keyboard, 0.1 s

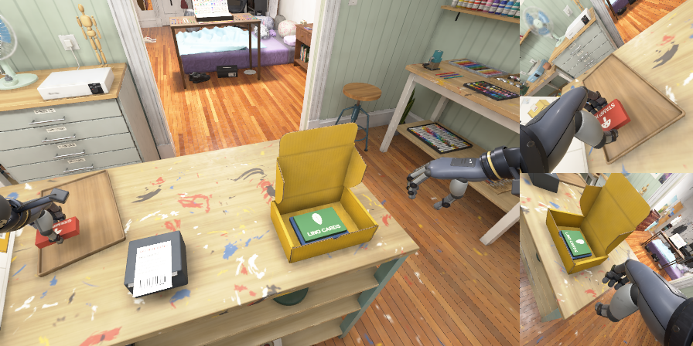R 403 444 401, -4 100 3, -78 -6 63, 40, tips 15 19 124, 21 74 125, 4 75 125, -13 75 122, -28 77 109. L -504 518 360, 0 100 0, 46 0 -89, 44, tips 16 -19 124, 20 -78 125, 3 -78 125, -13 -78 122, -28 -75 109. Base. Head -1 42. Camera 591, 0 67 74, 100 0 0

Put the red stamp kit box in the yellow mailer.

L> d7 r12 s1 x15
